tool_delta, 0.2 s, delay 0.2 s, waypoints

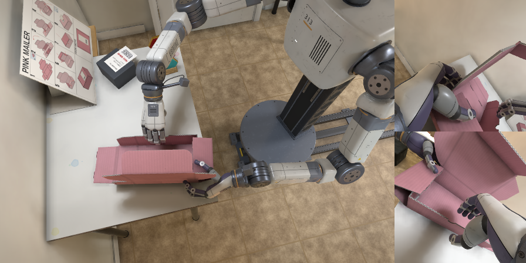R -141 865 380, 0 100 -7, -1 -7 -100, 51, tips 15 14 125, 21 79 125, 4 80 126, -13 80 122, -27 82 109. L -38 884 225, -87 12 49, 47 -14 87, 61, tips 19 1 124, 21 -74 126, 5 -76 125, -13 -75 121, -28 -95 107. Camera 1761, -2 92 40, 100 2 0

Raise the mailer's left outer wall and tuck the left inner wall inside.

R500500500500500501498t500503500i500498500m500497500r500498500l500498500 L500500500500500502484t485496500i500503500m499501501r500499500l500500500
